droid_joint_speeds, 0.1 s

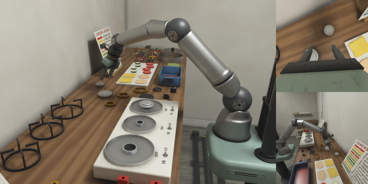R joints 1 40 -31 75 27 47 -16, 694 -234 91, 38 -14 -91, -35 -94 0, 68. Torso joints 421. Base. Camera 277 986 518, 17 -91 -38, -98 -19 1

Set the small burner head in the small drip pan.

[0.34, 0.51, 0.10, -0.70, 0.12, -0.04, -0.05, 0.38, 0.000, 0.000, 0.000, 0.00]
